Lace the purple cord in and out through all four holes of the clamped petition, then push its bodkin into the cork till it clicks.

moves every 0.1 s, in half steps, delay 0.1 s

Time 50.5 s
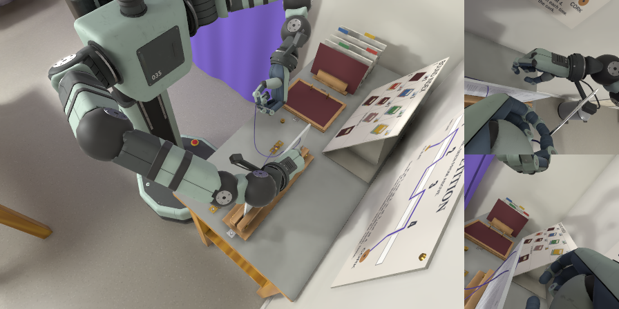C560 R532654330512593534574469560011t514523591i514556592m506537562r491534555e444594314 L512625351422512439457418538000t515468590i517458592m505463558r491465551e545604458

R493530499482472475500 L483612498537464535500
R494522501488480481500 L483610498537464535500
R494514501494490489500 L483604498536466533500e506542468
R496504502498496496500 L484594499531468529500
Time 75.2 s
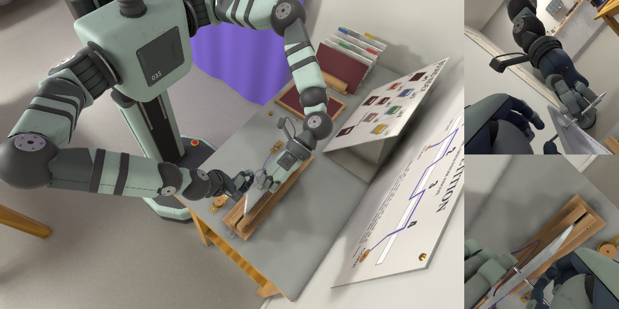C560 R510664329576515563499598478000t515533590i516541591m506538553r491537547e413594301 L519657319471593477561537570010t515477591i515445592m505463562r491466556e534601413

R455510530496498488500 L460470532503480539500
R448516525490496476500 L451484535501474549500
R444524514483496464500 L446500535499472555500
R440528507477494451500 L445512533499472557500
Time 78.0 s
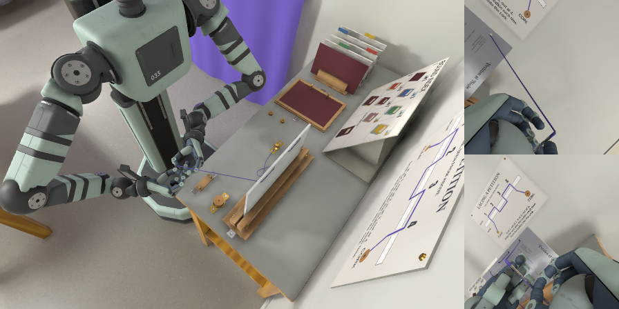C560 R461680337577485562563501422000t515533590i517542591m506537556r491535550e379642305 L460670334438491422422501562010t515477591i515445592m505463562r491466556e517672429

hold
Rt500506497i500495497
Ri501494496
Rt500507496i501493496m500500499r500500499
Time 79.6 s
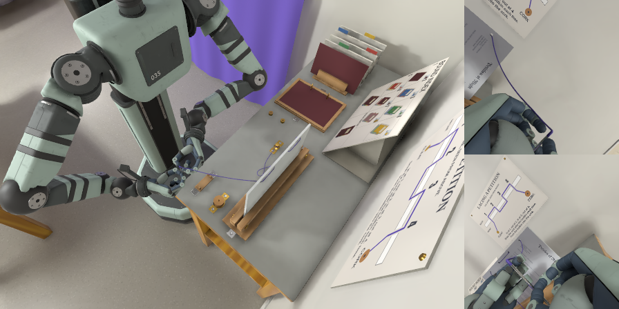C560 R461680338577485562563501422000t515533590i516542592m506538554r491536548e379642305 L460669335438494422422498562003t515473591i515451592m505463562r491466556e518671429

Li501506499
Lt500497500i501505499
Lt500496500i501505499
Lt500495500i501505499
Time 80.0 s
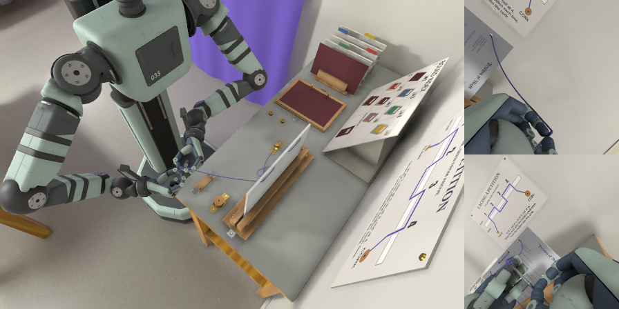C560 R461680338577485562563501422000t514533590i516542592m506538554r491536548e379642305 L460669334438495422422498562000t515470591i516457592m505463562r491466556e519671429

Lt500500499i500501499
Lt500496498i500504498m500500499r500500499
Lt500494497i500505497m500500497r500500497
hold
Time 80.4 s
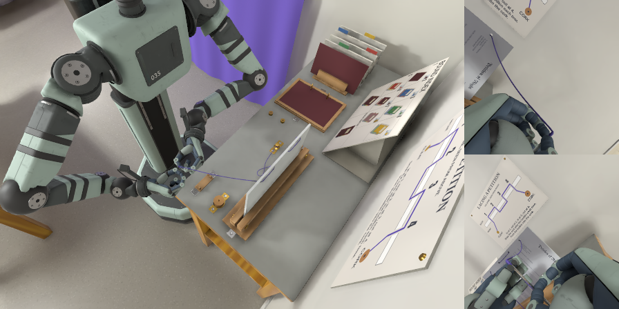C560 R461680337577485562563501422000t514533590i516542592m506538554r491536548e379642305 L460669335438495422422498562000t514469591i516458592m505463561r491466554e519671429

Li501505496m500500497r500500498
Lm500500497r500500498
Lr500500498
Rt501506496i501494496 Li501505497m500500498r500499498
Rt500499500i500499500 Lt501496498m500500499r500499499
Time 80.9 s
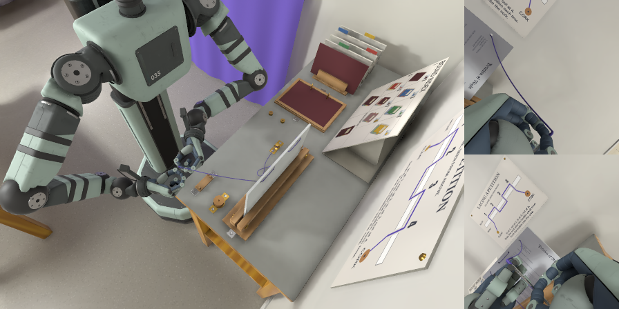C560 R461680337577485562563501422000t515533590i517542592m506538554r491536548e379642305 L460669335438495422422498562000t514468591i516458592m505463557r491466551e519671429

Ri500501500 Lm500500501r500500501
hold
Rt500499500i500502500 Lm500500502
Rt500498500
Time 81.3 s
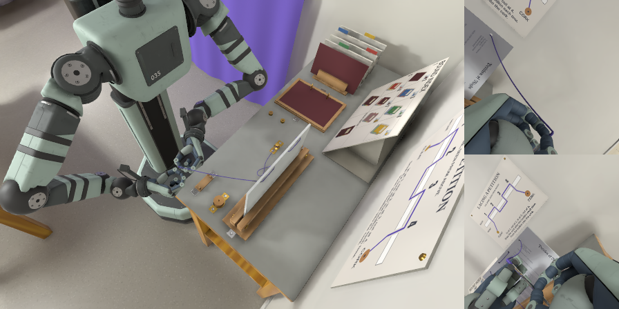C560 R461680338577485562563501422000t515532590i517543592m506538554r491536548e379642305 L460669335438495422422498562000t514468591i516458592m505463558r491466552e519671429

Rt500494500i499505500
Rt500492500i498510500m500499504r500499504
Rt499491500i498511500m500499506r500498505
Rm500499506r500498505
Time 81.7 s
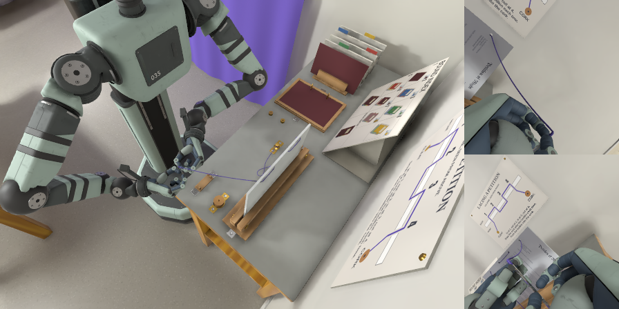C560 R461680338577485562563501422008t514524590i515552592m506537557r491534551e379642305 L460669335438495422422498562000t514468591i516458592m505463559r491466552e519671429

Rt500498500m500500504r500499504
Rt501501501m500500503
hold
R498500501t500501500
R492500497r500500501e487498505
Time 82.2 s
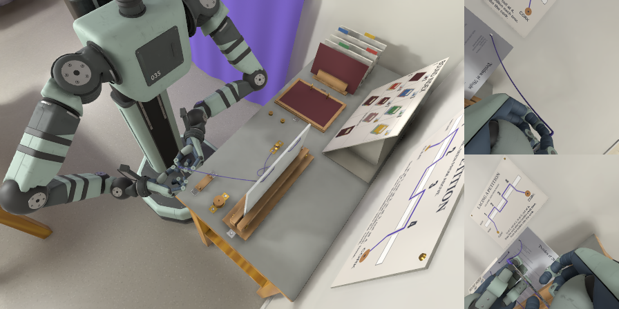C560 R461680337577485562563501422011t515523591i514556592m506537562r491533555e379642305 L460669335438495422422498562000t514468591i516458592m505463559r491466552e519671429

R484500490e477494508
R480502483498500501500e476490506 L504500500498498501500
R479502482499500503500 L514506497498492501500
R485500481497500508500 L531512490498484501500
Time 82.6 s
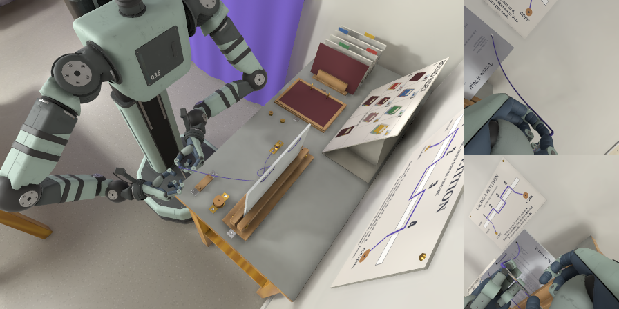C560 R457681334577486562563501422011t515523590i514556592m506537562r491533556e374640307 L462670334440494420420498560000t514468591i516458592m505463559r491466552e518672429

R494500480496498518500 L549518486497474499500
R501500481494498528500 L562522481496466500500
R506498481493498533500 L569526477496462500500
R509498479493496538500 L569528477496460500500
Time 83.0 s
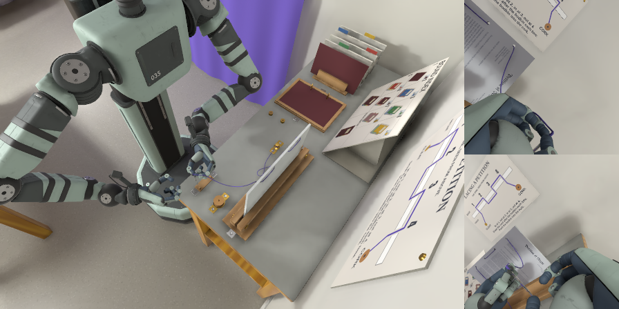C560 R457681330577502563563510423011t515523590i514556592m506537562r491533556e365629308 L475675329459492409409499541000t514468591i516458592m505463559r491466552e512675428

R509498479492496540500 L565528477496462500500e446530497
R510498481492498540500 L552530482497470499500e447530503
R510498484491498539500 L534536491497482499500e462520500
R509498486493496533500 L519530497498490501500
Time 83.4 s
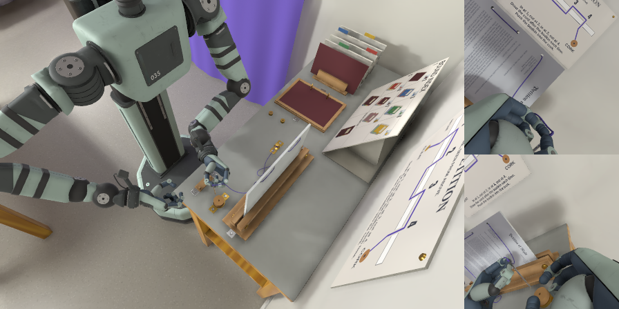C560 R459682325572527564560523423011t515523590i514556592m506537562r491533556e355622315 L487682325479489403402500521000t514468591i516458592m505463559r491466552e503681428

R506500490496496522500 L507520501
R503500496498498513500 L501510502
L499504503
hold
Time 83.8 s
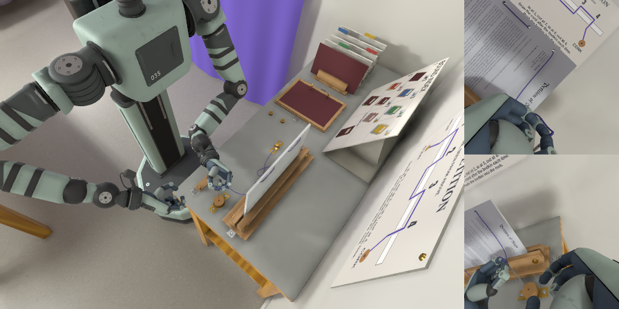C560 R460682324567536565559528424011t515523590i514556592m506537562r491533556e354621316 L488685324481489402402500519000t514468591i516458592m505463559r491466552e501681428

hold
hold
L501502502501500502500
L503508501500500504500
L503512501500500504500
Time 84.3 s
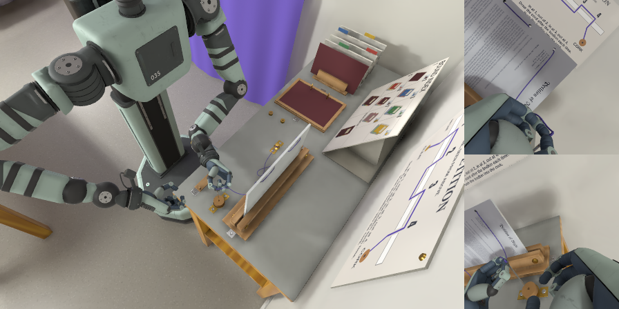C560 R460682324567536565559528424011t515523590i514556592m506537562r491533556e354621315 L488686324481489402402498519000t514468591i516458592m505463559r491466552e501681428

L500512500500500504500
L501512502
L501512502
L500512500503500501500
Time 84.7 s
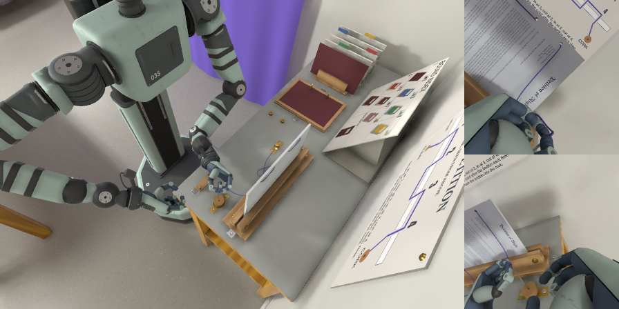C560 R460682324567536565559528424011t515523590i514556592m506537562r491533556e354621315 L488689324482489402402496519000t514468591i516458592m505463559r491466552e500682428

L499514498505500502500
L499512498505500502500
L500506500505500502500
L500502500
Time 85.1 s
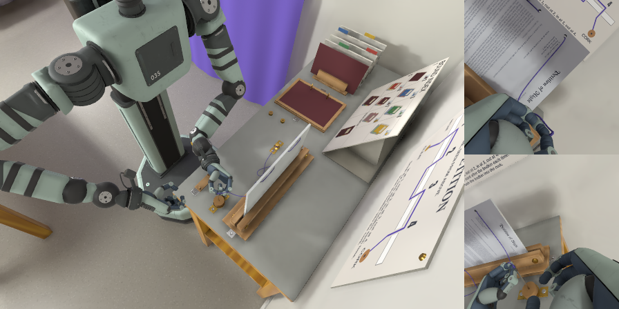C560 R460682324567536565559528424011t515523590i514556592m506537562r491533556e354621315 L488691323482493402402494519000t514468591i516458592m505463559r491466552e500682428

hold
hold
hold
Lt501497498i501503497r500500501
Lt500501499i500497499m500500502r500500502
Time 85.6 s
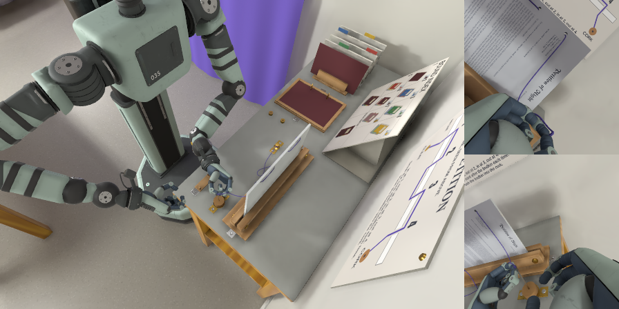C560 R460682324567536565559528424011t515523590i514556592m506537562r491533556e354621315 L488692323482493402402494519000t515468591i516458592m505463559r491466552e500682428

Lt500507500i499489500r500500503
Lt500509501i498487500m500500502r500500503
Lm500500502
Lt500503500
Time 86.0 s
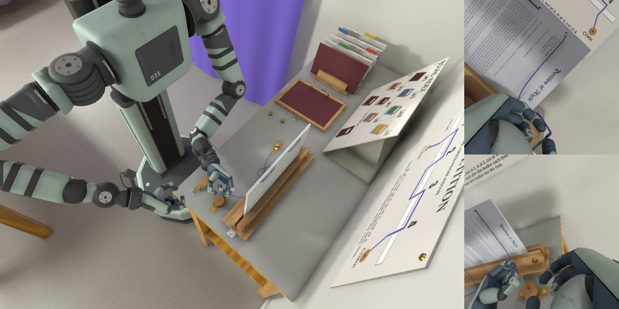C560 R460682324567536565559528424011t515523590i514556592m506537562r491533556e354621315 L488692323482493402402494519009t515476591i515446591m505463561r491466555e500682428

hold
hold
hold
hold
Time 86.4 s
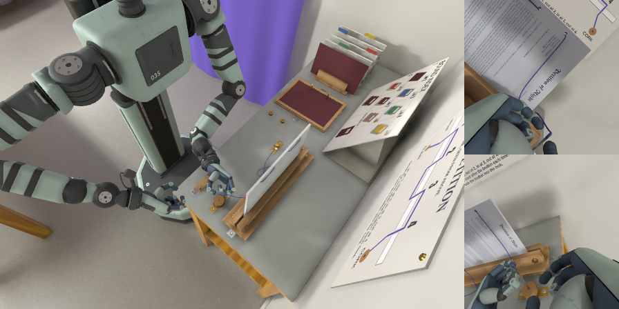C560 R460682324567536565559528424011t515523590i514556592m506537562r491533556e354621315 L488692323482493402402494519010t515477590i514444591m505463562r491466556e500682428

hold
hold
hold
hold
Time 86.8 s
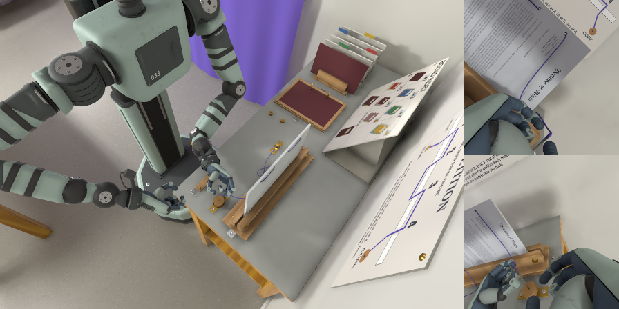C560 R460682324567536565559528424011t515523590i514556592m506537562r491533556e354621315 L488692323482493402402494519010t515477590i514444591m505463562r491466556e500682428

hold
hold
hold
hold
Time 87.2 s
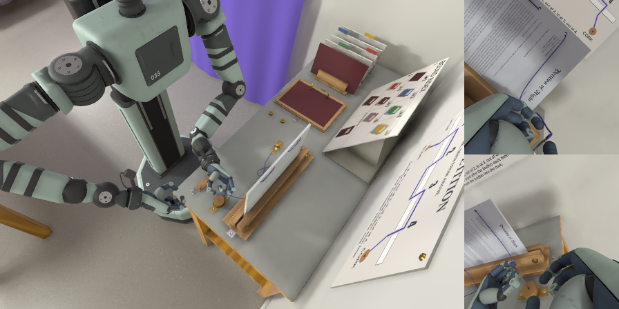C560 R460682324567536565559528424011t515523590i514556592m506537562r491533556e354621315 L488692323482493402402494519010t515477590i514444591m505463562r491466556e500682428

hold
hold
hold
hold
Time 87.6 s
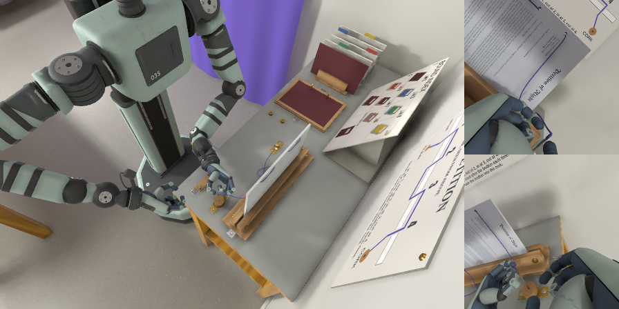C560 R460682324567536565559528424011t515523590i514556592m506537562r491533556e354621315 L488692323482493402402494519010t515477590i514444591m505463562r491466556e500682428

hold
hold
hold
hold
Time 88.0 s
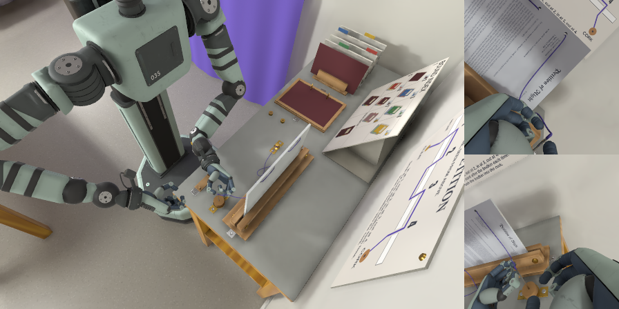C560 R460682324567536565559528424011t515523590i514556592m506537562r491533556e354621315 L488692323482493402402494519010t515477590i514444591m505463562r491466556e500682428

hold
hold
hold
hold
